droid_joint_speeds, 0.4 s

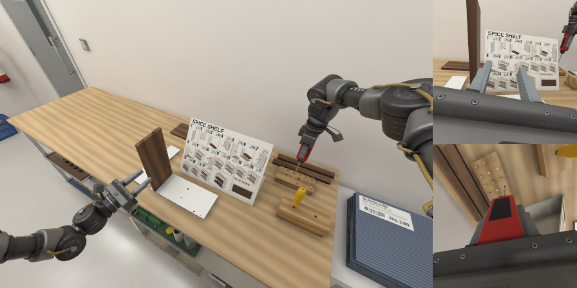R joints 97 31 -124 52 -69 22 68, 642 -431 236, 0 -1 -100, -72 70 -1, 42. L joints 56 46 -119 84 59 11 -113, 593 224 215, 70 -71 10, -70 -70 -10, 45. Torso joints 930. Base. Head -6 42. Camera 133 -8 773, 74 -7 -67, -10 -100 0

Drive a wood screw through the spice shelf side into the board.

[0.01, 0.01, 0.01, 0.02, 0.00, -0.01, 0.01, 0.71, -0.28, -0.25, 0.26, -0.64, -0.12, -0.16, 0.38, 0.59, 0.000, 0.000, 0.000, 0.000, 0.00, 0.00]
